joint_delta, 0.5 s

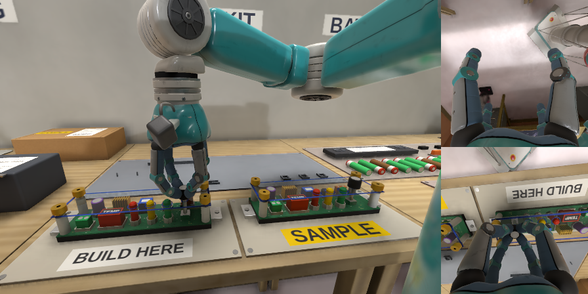R joints 61 56 -54 128 82 -99 79, 355 -207 916, 1 -1 -100, 100 2 1, 12, tips 0 -12 121, 13 0 121, 0 13 121, -13 0 122. L joints 86 103 -51 119 -59 108 -46, 311 399 1147, 0 0 -100, 0 -100 0, 126, tips 0 73 123, 73 0 123, 0 -73 123, -73 0 123. Torso joints 419. Base. Head -46 17. Camera 142 -67 1057, 67 -69 -29, -72 -70 0

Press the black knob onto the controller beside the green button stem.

R489498492496484508493488t500527477i463499465m500462464r538499463 L501498500499499501501500 B500500500
